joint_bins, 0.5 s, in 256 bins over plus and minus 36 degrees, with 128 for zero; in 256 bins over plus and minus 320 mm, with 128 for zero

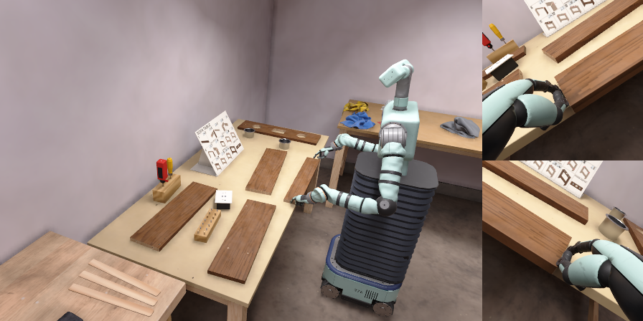R joints -6 12 5 109 49 -66 19, 402 -262 726, 7 30 -95, 100 -3 7, 0, tips 28 66 79, 21 93 101, 4 34 53. L joints -6 38 -6 105 56 -49 28, 403 315 726, 7 -30 -95, -100 -2 -7, 0, tips 27 -66 79, 23 -92 102, 5 -33 54. Torso joints 252. Base. Camera 156 1811 1787, 33 -82 -47, -92 -39 4

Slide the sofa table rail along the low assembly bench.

121 132 112 136 116 136 141 0 128 128 128 129 127 128 128 128 128 118 138 132 128 140 138 117 0 128 128 128 129 129 128 128 128 128 128 128 128 128
